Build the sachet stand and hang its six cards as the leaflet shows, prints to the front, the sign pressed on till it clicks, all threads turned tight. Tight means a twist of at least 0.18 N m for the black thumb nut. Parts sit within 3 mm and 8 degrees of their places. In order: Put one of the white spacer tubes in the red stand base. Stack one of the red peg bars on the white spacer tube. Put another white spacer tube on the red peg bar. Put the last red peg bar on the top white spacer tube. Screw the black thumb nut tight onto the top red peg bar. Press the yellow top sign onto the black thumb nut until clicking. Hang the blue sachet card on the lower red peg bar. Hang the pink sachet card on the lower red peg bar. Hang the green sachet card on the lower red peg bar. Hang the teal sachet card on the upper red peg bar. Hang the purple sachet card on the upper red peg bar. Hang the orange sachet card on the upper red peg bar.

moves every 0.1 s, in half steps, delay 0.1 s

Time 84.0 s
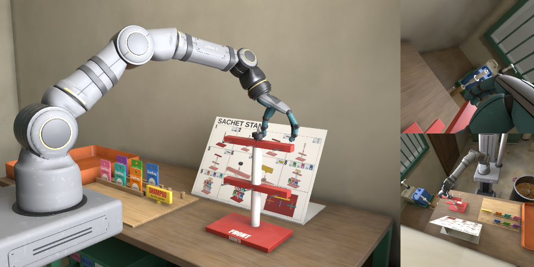C511 R555548508500600501589501455064t521501605i517578606m503578605e462491479

R486500484500466500500t488503500
R479500493500464500500t488498499
R475500503500466500500t491495499
R472500510500466500500t495493499
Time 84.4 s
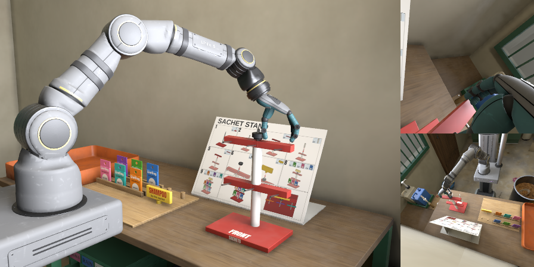C511 R553548505499600500596501473058t508507604i517578606m503578605e458485475

R475500519500466500500t499492499
R478498527500468500500t502493500
R485498532500468500500t504495500
R489498537500468500500t505497500
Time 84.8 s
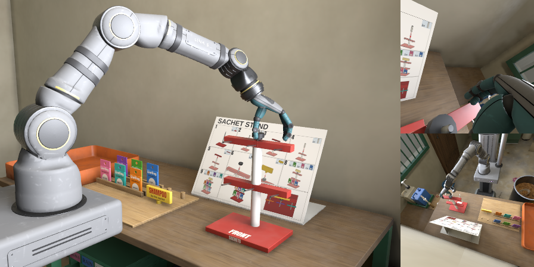C511 R549548509499600500600501492066t505499604i517578606m503578605e456482472

R496500540500468500500t507498500
R504500541500468500500t508500501
R515500538500468500500t509502501
R522500531500470500500t508504501
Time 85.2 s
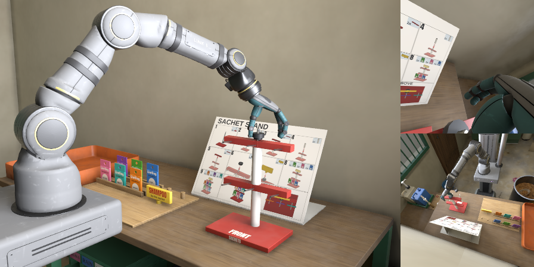C511 R548548516499600500599501512071t512495604i517578606m503578605e457483471

R525500524502470500500t505506501
R528500516502468500500t502507501
R527500508502468500500t499507501
R524500499500468500500t497506501
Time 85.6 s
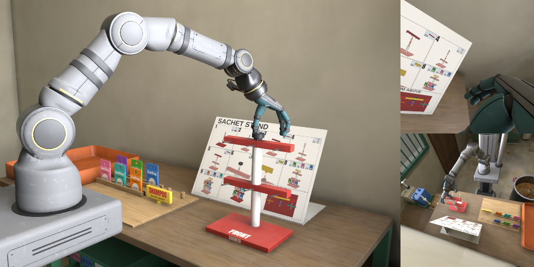C511 R552548519499600500596501529065t518500605i517578606m503578605e462486469

R519500491500468498500t496504500
R514500484500468498500t495502500
R505500480500468500500t493500500e518502458
R497500477500468500500t492498500
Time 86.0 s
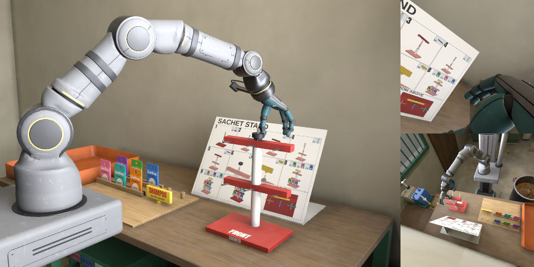C511 R555548518500600500589500546058t517507605i517578606m503578605e466487465

R487500478500466500500t493495499
R478502481500466500500t494492499
R471500490500468500500t497490499
R466500497500468502500t500489499
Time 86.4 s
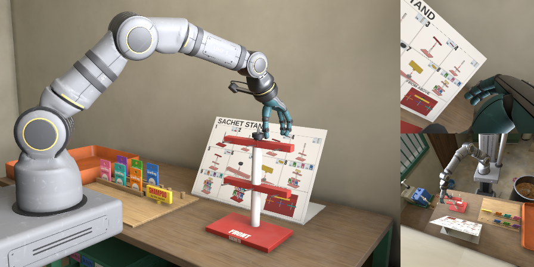C511 R552548515500600500578500563060t508506605i517578606m503578605e467486458

R463500505500468502500t503490499
R462500513500468502500t505492499
R465500521500468500500t507495500
R470500528502468500500t507498500
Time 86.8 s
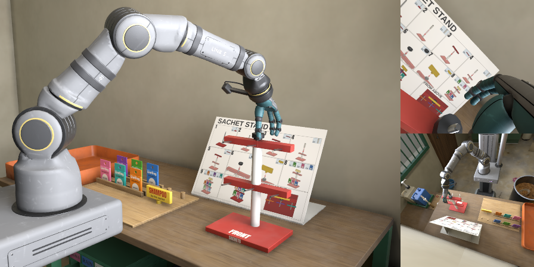C511 R546548516500600499565500576070t508495603i517578606m503578605e467485454

R477500531502468500500t507501501
R485500534500470502500t506504501
R495500534500470500500t505505501
R501500533500468500500t503507501
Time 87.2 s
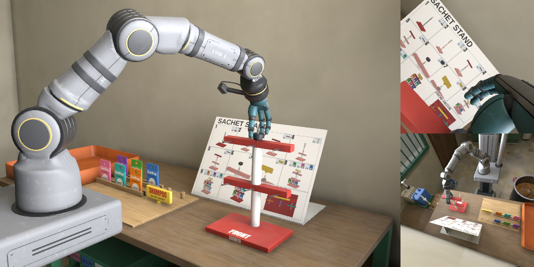C511 R543548522500600500549500587071t515494604i517578606m503578605e469488454

R508500527500468500500t501508501
R513500520500468500500t498508501
R518500513500468500500t496507500
R520502503500468500500t495505500
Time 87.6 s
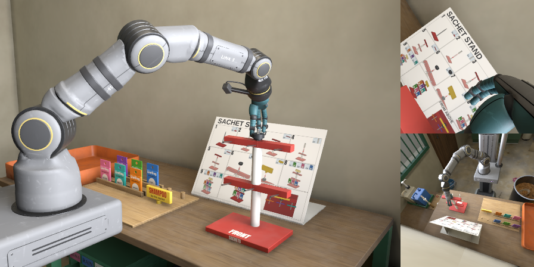C511 R544548526500600500532500595064t519502605i517578606m503578605e475494456

R519502493500468500500t494503500
R516502484500468500500t493500500
R509502477500468500500t493497500
R504502472500468500500t494495500
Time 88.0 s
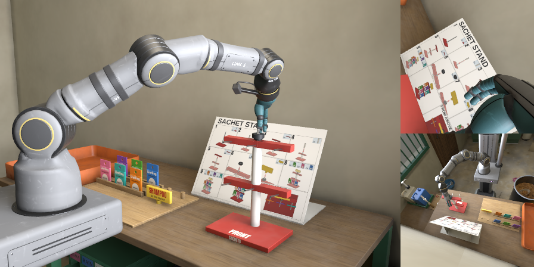C511 R546548525500600500514500599057t513508605i517578606m503578605e479501458

R494502469500468500500t496492499
R488502470500470500500t498490499
R487502476500478500500t501489499
R492500487t504490499
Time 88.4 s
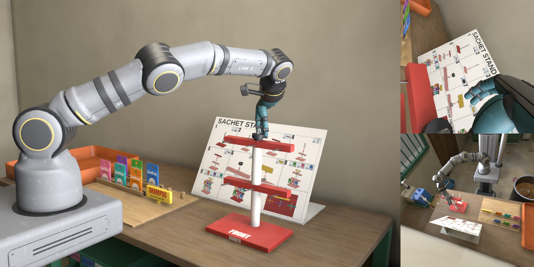C511 R545548521500600500496500600063t506503604i517578606m503578605e481504456

Rt506492500
Rt507496500
Rt507498500
Rt507500500
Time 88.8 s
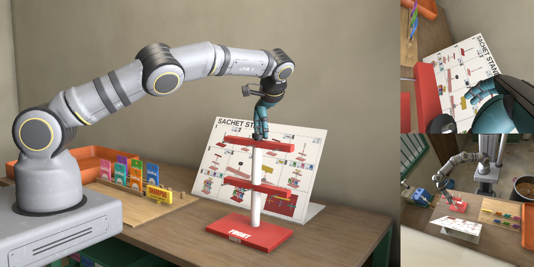C511 R545548520500600500494500600069t509496604i517578606m503578605e481504456

R498500500t507501501
R491500495t507502501
R483500492t507504501
R475500490t506505501
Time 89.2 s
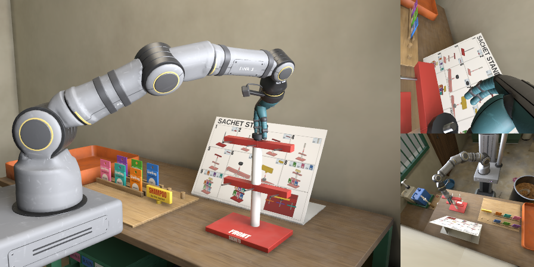C511 R544548519500600500494500600070t512495604i517578606m503578605e480502455

R470500496t506506501
R469500506t505507501
R472500514t505508501
R477500521t503509501
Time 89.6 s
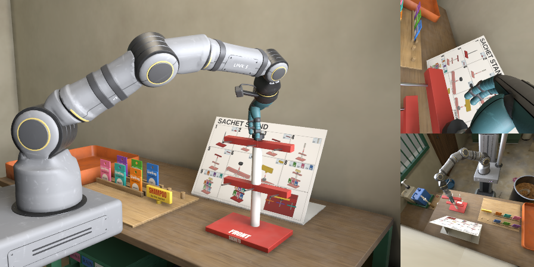C511 R540548519500600500495500600069t516496604i517578606m503578605e478498451

R484500526t501509501
R494498529t498508501
R502500531t497507501
R512500528t496505500
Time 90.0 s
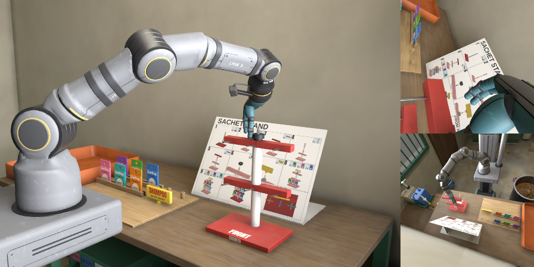C511 R538548523500600500495500600061t517504605i517578606m503578605e477497453

R519500523t495502500
R524500516t495499500
R527500508t495497500
R529500498t498496499
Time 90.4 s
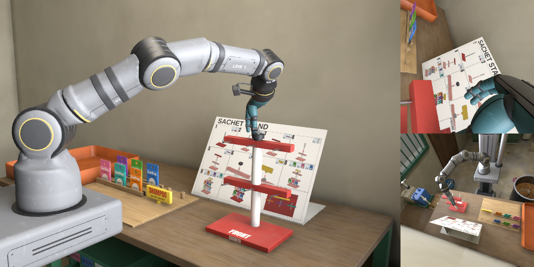C511 R541548526500600500495500600059t514506605i517578606m503578605e480502458

R528500490t498495499
R523500481t497493499
R518500474t497491499
R510500469t498490499
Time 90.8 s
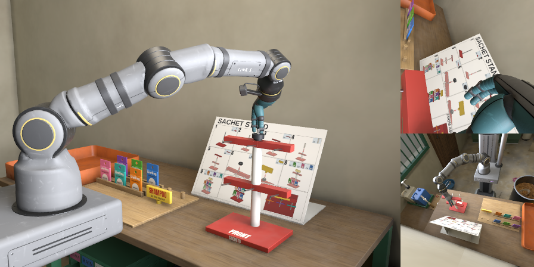C511 R545548525500600500495500600058t510507605i517578606m503578605e481506460

R503500466t501489499
R492500469t503489499
R484500473t504491499
R476498483t506494499
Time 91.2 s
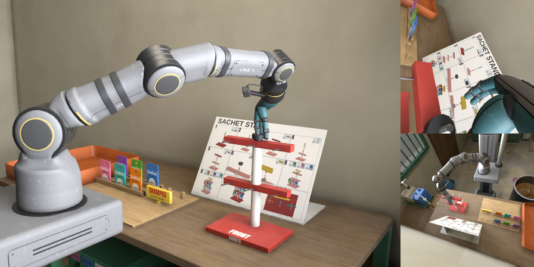C511 R545549520500600500495500600069t508497604i517578606m503578605e481503456

R471498490t507498500
R470498498
R469500506t504503501
R468500512t503505501
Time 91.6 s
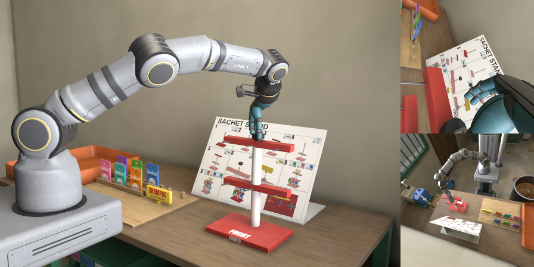C511 R540549518500600500495500600072t513494603i517578606m503578605e478498452

R470500510t503506501
R487498494t502507501
R510500473t499504500
R536498471t497502500
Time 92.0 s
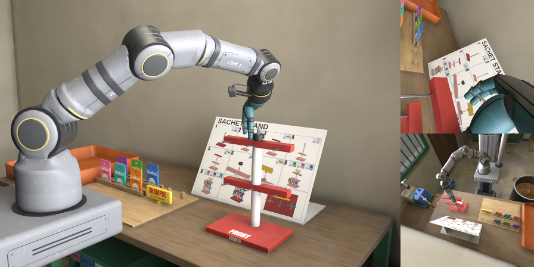C511 R537549518500600500495500600065t516500604i517578606m503578605e476495450

R551500481
R543500494
hold
hold
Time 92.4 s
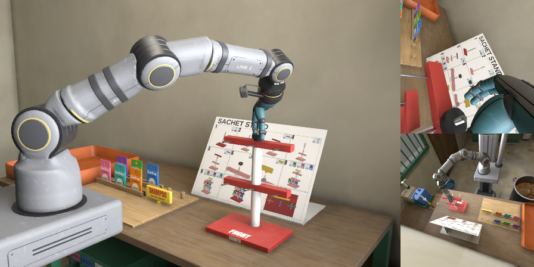C511 R544549516500600500495500600065t513501604i517578606m503578605e480501452

hold
hold
R491498507
R480498513
R473498518
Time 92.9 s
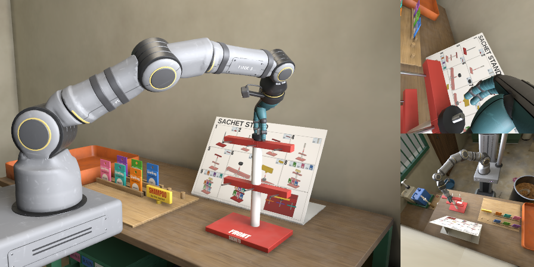C511 R544548516500600500495500600065t513501604i517578606m503578605e479500452

R471498518
R471498522
R474500527
R483500532t502506501
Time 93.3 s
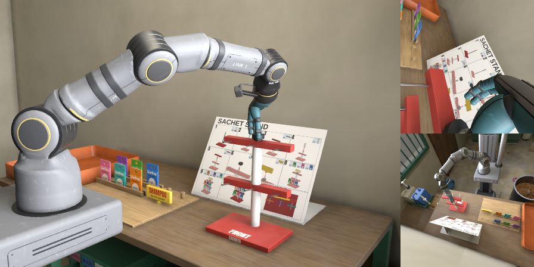C511 R539548518500600500495500600069t512496604i517578606m503578605e477497451

R493500535t500507501
R505500535t499508501
R514500530t497509501
R523500523t495507501
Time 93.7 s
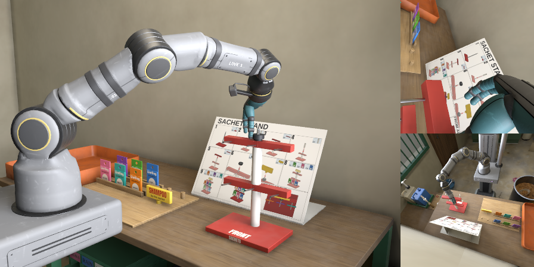C511 R538548524500600500495500600066t518500605i517578606m503578605e478498455

R528500514t493504500
R532500504t493501500
R531502494t493499499
R529502484t494497499
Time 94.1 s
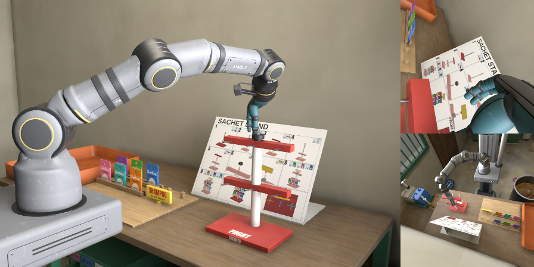C511 R542548526500600500495500600058t514507605i517578606m503578605e480504459

R521502477t496495499
R512500473t499494499
R502500470t501492499
R494500469t503491500
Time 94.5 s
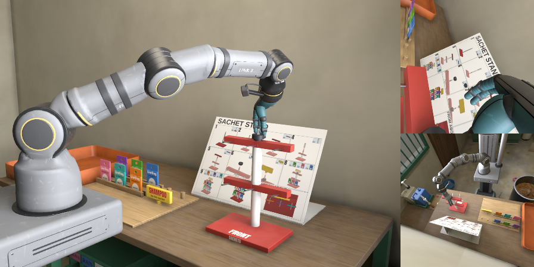C511 R545549523500600500495500600059t508506604i517578606m503578605e481505459

R486498472t504492500
R477498479t506493500
R469498488t508495500
R465498491t509497500
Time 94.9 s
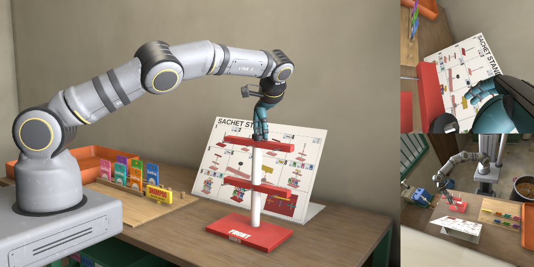C511 R544549518500600500495500600067t507498604i517578606m503578605e479501453

R469498492t509500501
R500498488t506503501
R530500486t501504501
R536500489t498504500
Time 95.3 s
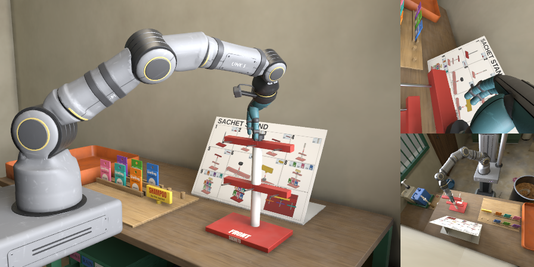C511 R541548517500600500495500600069t516497604i517578606m503578605e478499451

Rt497503500
hold
hold
hold
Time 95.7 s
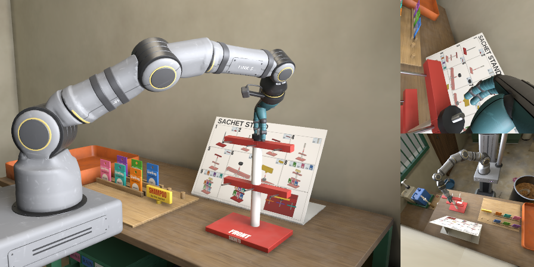C511 R544549516500600500495500600065t513500605i517578606m503578605e480501453

R495498493t499505500i500496500m500495500
R488498486i500491500
R484498482t499505500i500496500m500495500e489482474
R486498484t500505500i500496500m500495500e491486477
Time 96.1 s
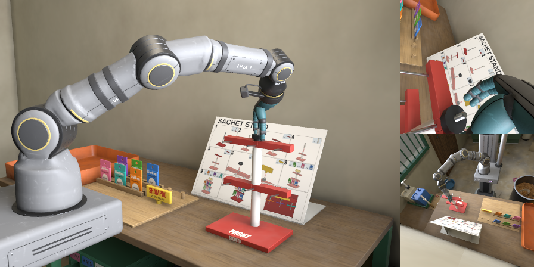C511 R543548514500600500495500600056t513504605i517572606m503574605e479499450

R491498489t500505500i500497500m500495500e494492485
Rt500504500e497496494
Rt500504500m500499500
Rt500501500m500499500
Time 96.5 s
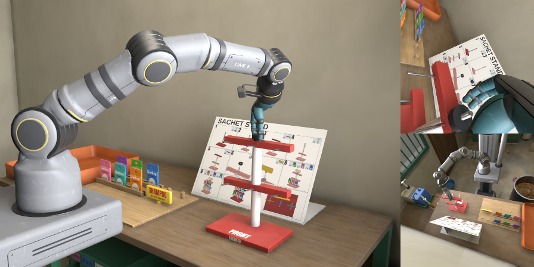C511 R542548512500600500495500600045t513511605i517568606m503568605e478498448

R500500500t500503500i500498500m500498500
Rt500500499i501500500m500499500
Rt500504500i500495500m500495500
R500502500t500505500m500495500
Ri500495499m500495500
Rt500504500i500494500m500495500
Rt500504500i500495500m500495500
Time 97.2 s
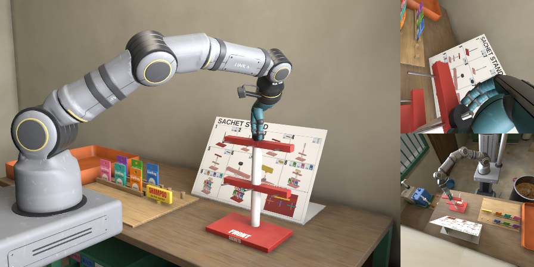C511 R542549512500600500495500600035t513515604i518563605m503563605e478498448

Rt500504500i500496500m500495500
Rt500504500i500494500m500495500
Rt500499500m501500500
Rt500505499i500497499m500499499
Rt501515496i500492497m500496498
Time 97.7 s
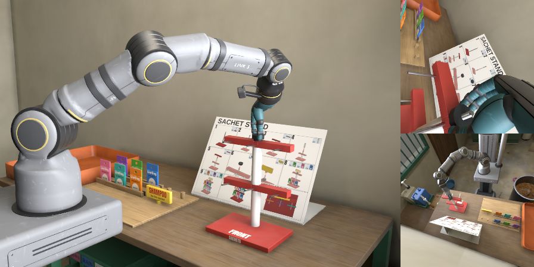C511 R542549512500600500495500600027t513518604i518558605m503558605e478498448

Rt502524493i500487495m500493497
Rt502518495i500489497m500494498
Ri499489497
hold
R500498502500504500500
R500498502500528500500
R500498502500554500500
R500498500500574500500t502519495i500488497
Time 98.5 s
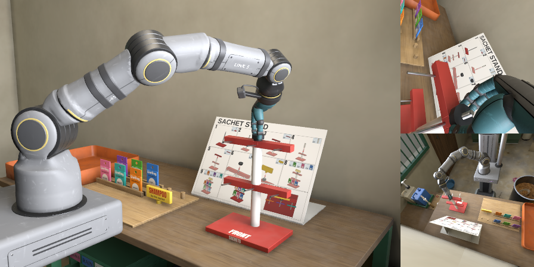C511 R542549512500600500503500600026t512519604i518557605m503557604e475495447

R502498500500580500500t503518496i500489497
R502498500500582500500t504519495i499489497
R502498500500582500500t505520495i499488497m501494499
R502500500500584500500t505523493i498486495m501493498
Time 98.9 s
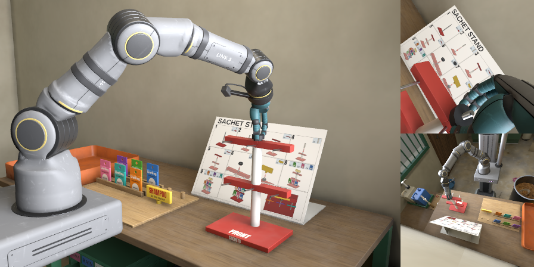C511 R542549512500600500547500588025t511519604i518557605m503557604e466484449

R502500500500584500500t506525492i499484495m500492498
R502500500500584500500
R502498500500580500500t508525492
R502498500500566500500i498485495
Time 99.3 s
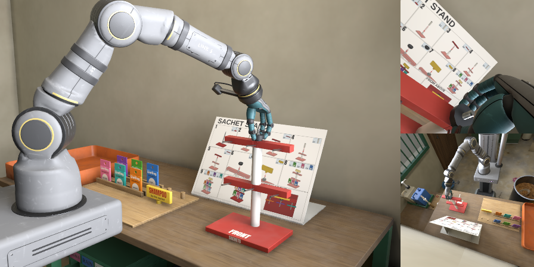C511 R542549512499600500583501556024t509520604i519556605m503557605e457479458

R502498498500550500500
R500500500500492500500t511525492m501492497
hold
hold
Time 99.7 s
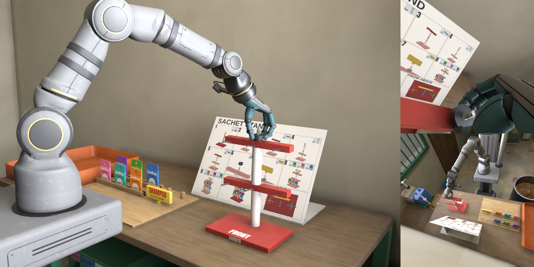C511 R542549513499600500591501541024t509520604i519556605m503557605e456479460

hold
hold
R500500500500522500500t510525491
R500500500500542502500
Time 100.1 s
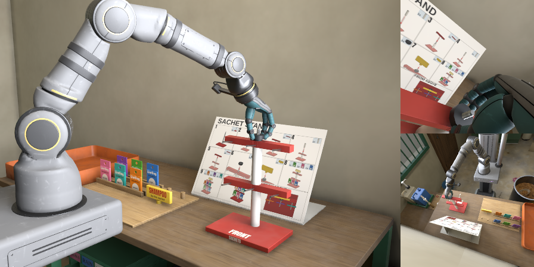C511 R542549512499600500589501546024t510520604i519557605m503557605e456479460

R500500500500558500500
R502500500500562500500
R502498500500554498500t512525491i498484494
R502498500500540498500
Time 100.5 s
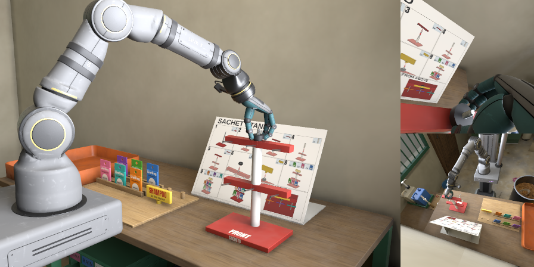C511 R542549512499600500598501518024t509520604i519557605m504557605e453479467

R500500500500500500500
hold
Rt514525491i497484495
hold
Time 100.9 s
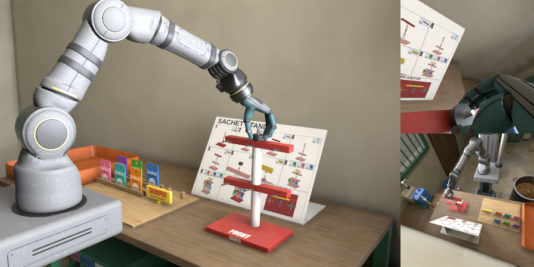C511 R542549512499600500599501514024t510520604i519557605m504557605e453479467

hold
Rt512524492
R502498500t507512498i499492498m500496499
Rt500499500i501500500m501500500
Ri500501500m500501500
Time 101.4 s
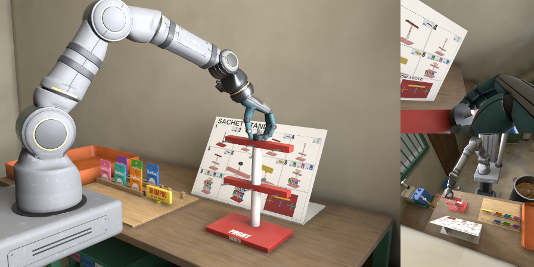C511 R542549512499600500599501515026t510519604i518558605m504558605e453479467

R500498500t501499500i500502500m500502500
Rt501499500i500502500m500502500
Rt501497500i500503500m500503500
Rt502491500i500509500m500509500
Rt502493500i499507500m500507500
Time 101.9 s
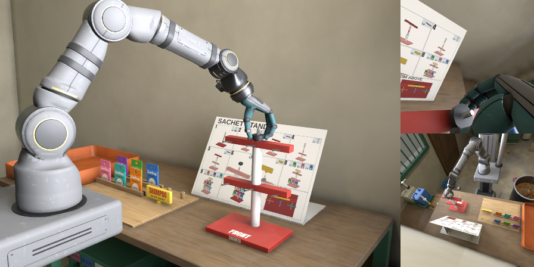C511 R542548512499600500599501514033t510516604i519561605m504561605e453479467

Rt502496500
Rt501500500
hold
R500496500
R500482500
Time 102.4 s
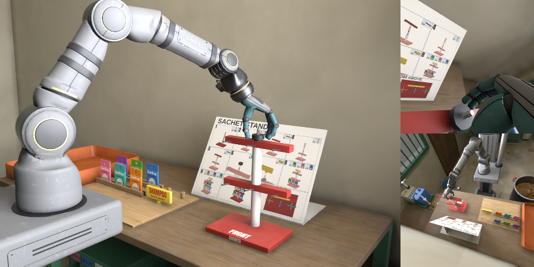C511 R542548512499600500599501514044t512511604i518567605m504567605e453479467

R498462500
R488448502502496500500
R469442508504492499500
R435452515508482497500
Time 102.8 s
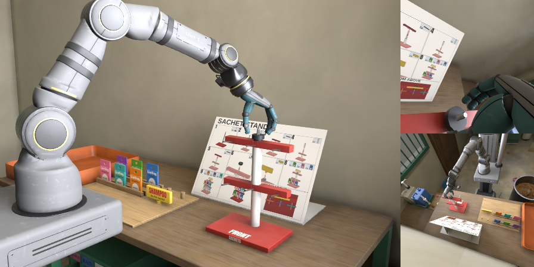C511 R541542513499600501599501516044t512511604i518567605m504567605e450477465

R403468527514474498500
R383496544518468499500
R378522562520464499500
R382548574520462499500
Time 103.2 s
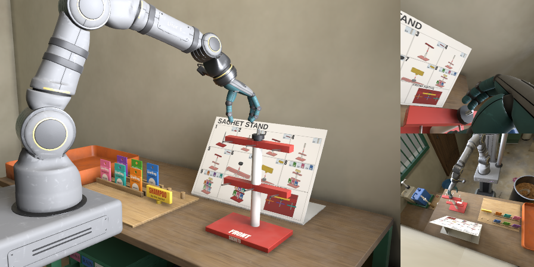C511 R525538518500600509595497530044t512511604i518567605m504567605e438471459

R388564579520462499500
R392576576520462501500
R397586572520464503500
R402596567518466503500
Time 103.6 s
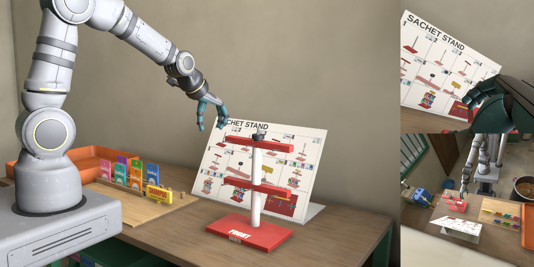C511 R506549531497598521586492550044t512511604i518567605m504567605e435471458

R406604564518468504500
R411608558516472504500
R415610557518472504500
R420614555518474504500
